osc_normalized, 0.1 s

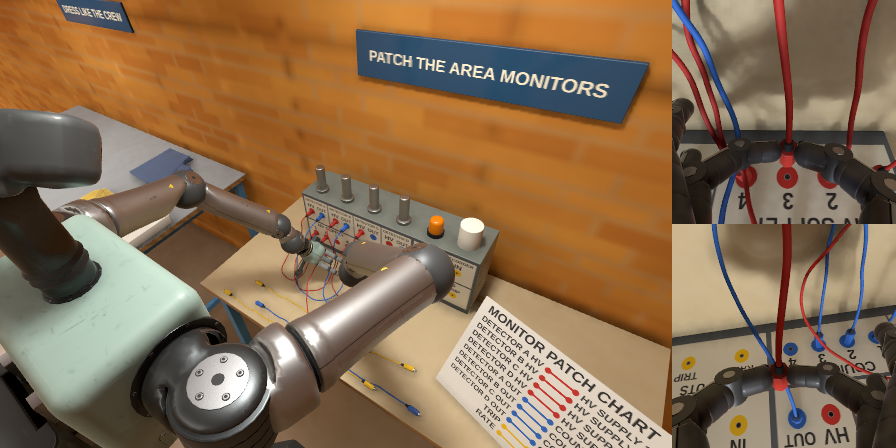R 647 -86 151, 58 2 -82, 5 100 5, 8, tips 0 -17 130, 23 78 145, 0 9 131, -23 77 145. L 694 184 61, 54 0 -84, 6 100 4, 8, tips 0 17 130, 23 -78 145, 0 -9 131, -23 -78 145. Base. Camera 35 -467 1071, 56 48 -68, 59 -80 -9

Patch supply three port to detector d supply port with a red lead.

[0.018, 0.008, 0.005, -0.003, 0.003, 0.022, 0.99, 0.000, -0.015, 0.009, 0.000, -0.009, 0.003, 0.000, 0.016, 0.019, 0.000, 0.000, 0.000, 0.031, -0.002, -0.021, 0.000, -0.006, -0.003, 1.00, 0.000, 0.000, 0.000, 0.000, 0.000, 0.000, 0.000, 0.000, 0.000, 0.000, 0.000, 0.000, 0.000, 0.000, 0.000]
